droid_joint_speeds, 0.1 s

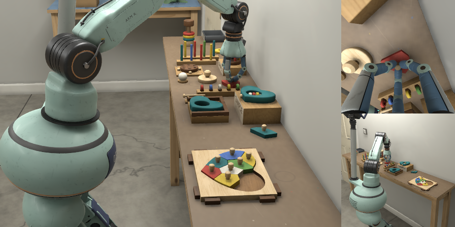R joints -37 49 64 -5 60 104, 495 389 30, 0 1 -100, 43 -90 -1, 7, tips 0 -12 145, 9 6 145, -10 6 144. Torso joints 275. Base. Camera 163 -1259 613, 6 92 -40, 100 -7 -1

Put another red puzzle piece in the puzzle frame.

[0.01, -0.04, 0.04, 0.00, -0.01, -0.01, 0.88, 0.000, 0.000, 0.000, 0.000, 0.000, 0.000, 0.000, 0.000, 0.000, 0.000, 0.000, 0.000, 0.00]
